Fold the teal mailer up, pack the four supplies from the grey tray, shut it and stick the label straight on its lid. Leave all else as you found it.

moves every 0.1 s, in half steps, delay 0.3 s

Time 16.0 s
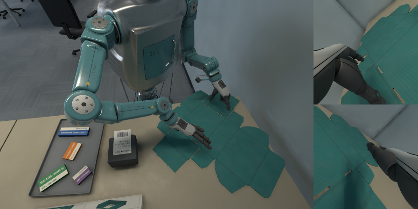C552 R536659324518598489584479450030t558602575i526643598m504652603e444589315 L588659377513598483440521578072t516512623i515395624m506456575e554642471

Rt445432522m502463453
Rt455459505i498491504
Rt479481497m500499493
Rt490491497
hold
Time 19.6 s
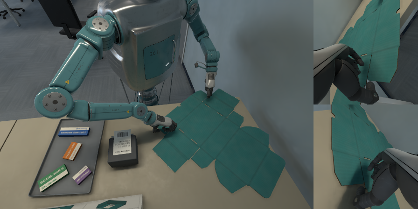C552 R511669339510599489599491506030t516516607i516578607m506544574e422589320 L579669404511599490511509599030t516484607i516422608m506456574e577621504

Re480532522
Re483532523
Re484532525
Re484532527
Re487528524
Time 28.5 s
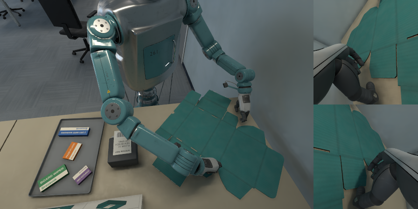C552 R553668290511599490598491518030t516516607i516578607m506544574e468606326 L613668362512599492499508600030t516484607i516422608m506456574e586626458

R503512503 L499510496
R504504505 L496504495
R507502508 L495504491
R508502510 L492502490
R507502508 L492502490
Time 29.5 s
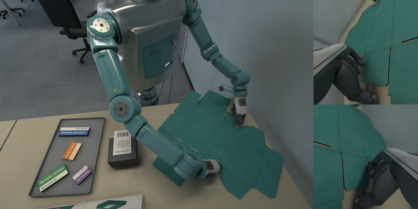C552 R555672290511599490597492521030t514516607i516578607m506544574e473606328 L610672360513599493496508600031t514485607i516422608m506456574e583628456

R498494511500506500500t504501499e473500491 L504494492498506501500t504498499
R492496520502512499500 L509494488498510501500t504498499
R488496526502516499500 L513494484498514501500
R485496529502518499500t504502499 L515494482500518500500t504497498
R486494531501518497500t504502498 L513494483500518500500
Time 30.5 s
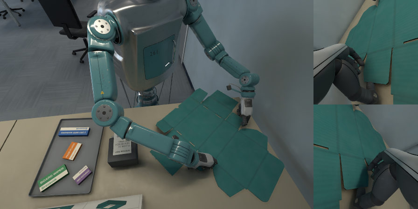C552 R549670296509599488600492505030t515516607i516578607m506544574e457608325 L615671357512599490513508599030t516484607i516422608m506456574e588623451

R519464518 L481464482
R523466522 L475466479
R523472522 L477472478
R509484507t505501499 L493484492t504499498
R491496493t505498501i500502502 L510496509t504502501i499498503
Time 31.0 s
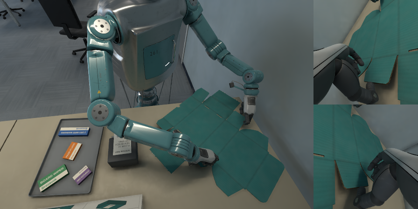C552 R550664298508599488600492504029t515516607i516578607m506544574e455606323 L615664355511599490515508599030t515484607i516422608m506456574e590621449

R481504483t503494505i499504506 L519502518t503506505i499496506
R479504482t498494505 L521504518t498506506
R484518485t496496504 L516518515t496504505
R489528487t496498502 L512528510
R494520494t497499501 L506522506
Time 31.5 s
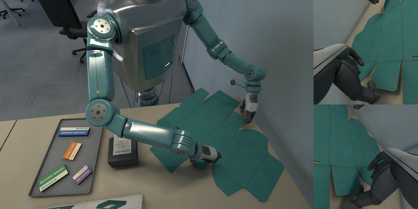C552 R550660298509599489600492503031t520516608i516580610m506544574e454605322 L615660355510599490515509599032t520485608i516420611m506456574e591620450

R497506499 Lt499500500
hold
hold
R501502497500510500500 L504502499500492500500
R502504493502520499500 L506504498501482502500
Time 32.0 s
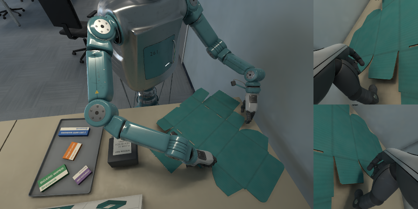C552 R547664296509599489600491503037t515511612i515582613m506544574e453606323 L617664358510599490514509599036t515488613i515418614m506456574e590621452

R501508491502528499500 L509508497499472503500
R502510489504534499500 L512510498499466503500
R502510487504536499500 L513510500499462503500
R499510485501538497500 L514508497499462503500
R500510487501538497500e503512509 L512510498499462504500
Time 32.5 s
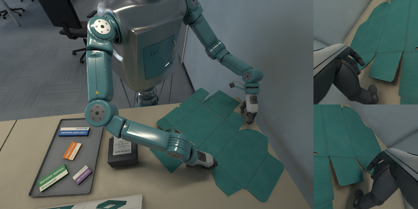C552 R547665294507599489599491487037t515511612i515582613m506544574e453607323 L619665357510599491499509600036t515488612i515418614m506456574e589622452

R502510487504538499500 L512512498499462504500
R502510487504538499500 L512510498499462503500
R500512487504538499500 L514510497499462503500
R502510487504538499500 L514510497499462503500
R499510485504536499500 L512512498499464503500
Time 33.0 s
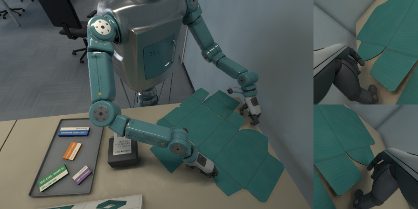C552 R547668290505599490588491453037t515511612i515582613m506544574e454611326 L622668357509599494464509593036t515488612i515418614m506456574e584626450

R500508489502530499500 L510508498499470503500
R502506493502522499500 L506506498499478503500
R507504502500512500500 L498502494500488500500
R512500510 L490500489
R513490512 L487490488e508494497
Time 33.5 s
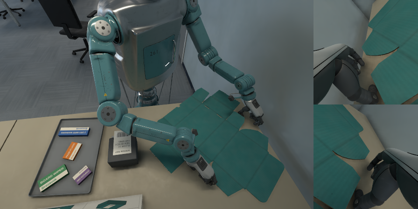C552 R547670287503600491569491428037t515511612i515582613m506544574e459615330 L626670356508600495436509576037t515489612i515418614m506456574e578628445

R512478510 L488478490e513492500
R516468513 L484470487e506494494
R522466520 L478466480e499494485
R528466524 L471466474e503490484
R534470530t502500501 L466470470e508486482
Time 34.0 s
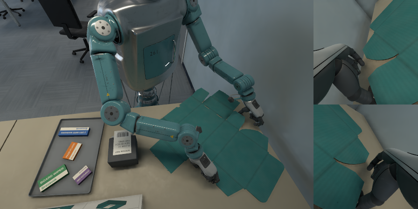C552 R550667289503600491566491426037t514511612i515582613m506544574e462615331 L623667354509600496434509574036t514488612i515418614m506456574e578627443

R535478532t503500501 L465478468t503501500e510484481
R535484532500500500500t503500501 L465484468e508486480
R536488534500496500500t503501500 L462488467500504500500t503500500e500488477
R541490536500492500500 L462490465500508500500
R541496536503484497500 L461496463497516503500
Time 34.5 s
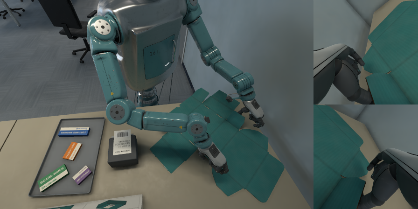C552 R558659296503600491566492426037t514511613i515582613m506544574e467614331 L615659347509600496434509574037t514489612i515418614m506456574e580624439

R541504536504476494500 L457504463494524506500
R539512537506470494500 L457512465495530508500
R539520537509468495500 L460518466495532508500
R534528534509466495500 L464526471495534508500
R527530528509468495500 L468532476496532508500t500500499
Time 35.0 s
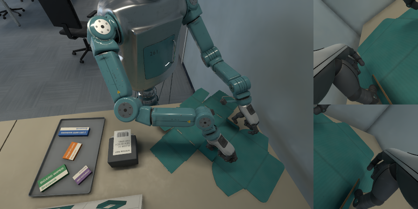C552 R569659306507600494577491436036t516512613i515582613m506544574e474614334 L604659337505600493445509583037t516489612i515418614m506456574e578622433

R520528520507474495500t500500499 L477530483498526507500
R514524514505480496500 L485524488498520505500
R507518508 L491518493497512503500
R504512505500496500500 L497512497t500500501
Rt499499500 L499506498
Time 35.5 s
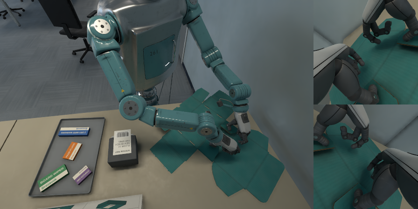C552 R577666314511599504591492459036t516512612i515582613m506544574e478613336 L595666330495599490470508595037t516489612i515418614m506456574e578620430

R500500500 L500500500t499500501
R499484498498502501500t499499501 L500486500502500499500
R497464499496502501500 L499466503503498497500
R489442506494502502500t500500501e481486477 L495442510502496493500
R476434515492504503500 L488432526501496491500
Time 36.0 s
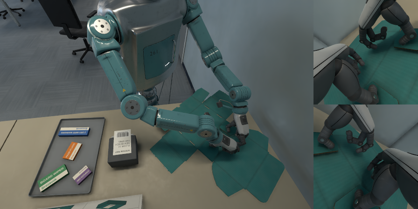C552 R577667315511599505592492462037t515511611i515582613m506544574e479613337 L594667330494599489473509596037t515489612i515418614m506456574e578620429

R453444530493508505500 L478444551502492493500
R433460539495512504500 L468462571502488495500
R419474540496516501500 L470476586502484495500
R412484534496516501500 L476484592503484497500e491536567
R406496524497516503500 L488496596503484497500
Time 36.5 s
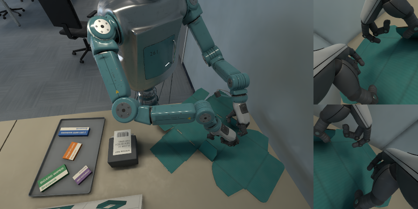C552 R570653319509600498591491458037t515511613i515582613m506544574e473612332 L591653338500600490469509595037t515489612i515418614m506456574e580622434

R401506515499516504500 L498504599503484497500
R399510509499518503500 L501508602503482497500
R398512507497518503500e415498501 L503510601503482497500
R398514507499518503500 L503516601504482499500
R401518508499518503500 L504518599502480499500
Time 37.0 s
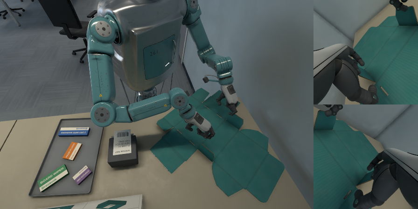C552 R545650326507600494583491445037t515511613i515582613m506544574e452617330 L587650363506600492455510589037t515489612i515418614m506456574e579631454

R403524508499520503500 L503522597502480499500
R409528508501522502500 L502528593502480499500
R426538506501518502500 L500538577502482499500
R445548507501512502500 L501548555502486499500
R472548506501506502500 L500550528
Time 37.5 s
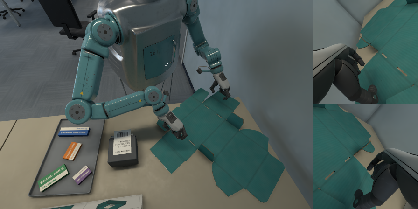C552 R518655328505600491572491431037t515511613i515582613m506544574e428615333 L588655390508600494440509580037t515489612i515418614m506456574e575632479

R492542503 L499542509
R501524502 L498524501
R500508500
hold
hold
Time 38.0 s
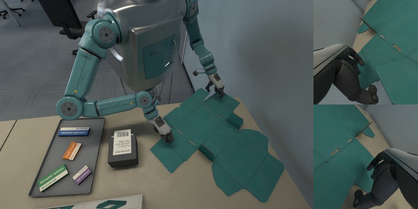C552 R508666330503600492567492426037t515511613i515582613m506544574e418616338 L588666400509600496434509575037t515489612i515418614m506456574e569632493

R508506505 L490498489
R514512510 L482496479e496512476
R512508510 L482496481e497510480
R510498509 L490494489500498500500e497506486
R512486510 L488488490
R516476515e519504495 L484482487
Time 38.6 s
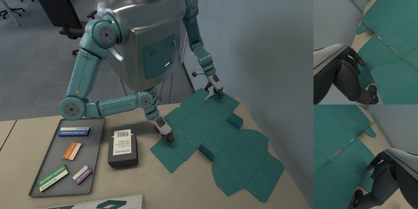C552 R510668331503600492567492426037t515511613i515582613m506544574e420618339 L585666398509600496434509575037t515489612i515418614m506456574e568633491

R522470520e530510495 L478478480
R530468525e539518501 L472478476
R538472533e549524506 L468480471t501500500
R542478538e557526509 L464482466
R543484537500498500500 L462486465500504500500
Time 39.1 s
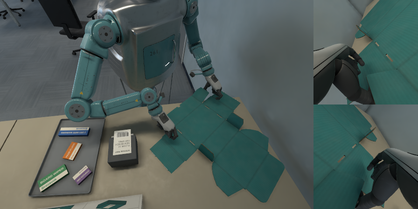C552 R514664334503600491567492426037t514511613i515582613m506544574e424620338 L581662394509600496434509574037t515489612i515418614m506456574e567635485

R541488536500492500500t502501499 L459490464499510503500
R542496538503484497500 L459496464497518503500
R542506538504476494500 L457504465496524506500
R540514539506470494500 L459512464495530508500
R538520535508468493500 L459520464495532508500
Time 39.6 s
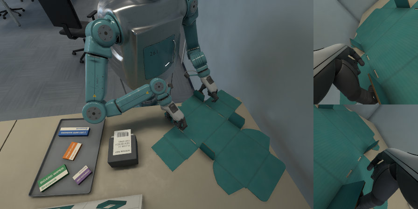C552 R525658344503600492569492428037t514511612i515582613m506544574e438626341 L571658385508600495436509576037t515489612i515418614m506456574e563639474

R533526533509468495500 L464526471495532508500
R527530528509468495500t501500501 L468530476495532510500
R521528522507472495500t501499501e498490488 L477530483496528508500
R514524514505480496500 L485526488498520505500
R507518508504488499500 L491518493499512503500t501500499
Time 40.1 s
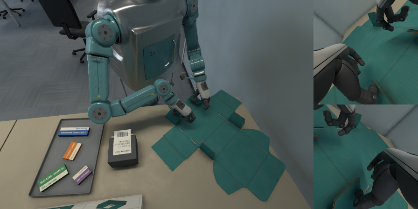C552 R535662354509600499585492448036t515512612i515582613m506544574e442627341 L560662376500600490458509590037t515489612i515418614m506456574e564639471

R503512503 L497510497
R501506502
R500500500
R500484500498502501500 L500488500499498498500t501500501
R501466497496502501500 L501468497501498496500
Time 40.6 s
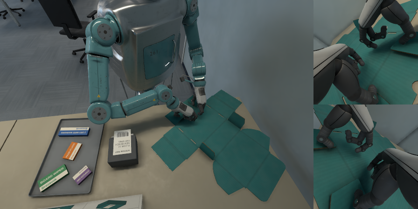C552 R539667358511599505592492463036t516511612i515582613m506544574e442625339 L556667373494599489473509596036t515488611i515418614m506456574e567637471

R505448490494500502500 L509448495502500493500
R509440478491498503500t499500500 L522440490504500492500
R519454453492498503500 L547454477502502493500e538482463
R523476430494496502500t500503496i501497496 L567476469502504493500t500497496i500503496e547476470
R509494420494494502500t500503500i501497500 L579494482502504493500t499497500i500503500
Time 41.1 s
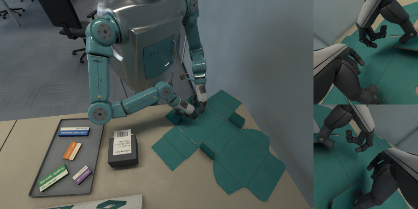C552 R539661357510599503592491462037t516511612i515582613m506544574e444624338 L557661372497599490473509596037t516489612i515418614m506456574e568637468

R488506421494494502500t500512498i501489498m500500498 L578504504502506495500t500488498i501511498m500500498
R461514427494494502500t500501498i500499497m500499500 L577514531500508494500t500498498i500502498m500501500
R443518431492492503500t500504499i500496498m500500499 L576518551500508494500t500492498i501508497m500500498
R435522432492492503500t501510498i502491497m500500498e427460482 L574522558502506493500t501487497i502513495m500500497
R435522432494494502500t500498498i500502498m500500501e431456485 L574522558502506493500t500502499i500497500m500500501
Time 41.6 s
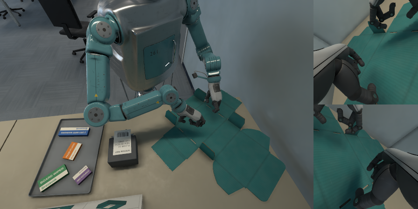C552 R541655339508600497594492467030t515515611i516578612m506544574e444617330 L574655368503600492477508597030t515484611i515422612m506456574e579632464

R438522429494494500500 L577522555502506493500t500507498i499492498
R440522428494496502500t500493498m500500502 L579520552501506496500t500510499
R443520425496496501500 L581520547501504496500
R447520424496496501500 L582522545501502496500i500499500
R450522427496498501500 L579522541501502496500
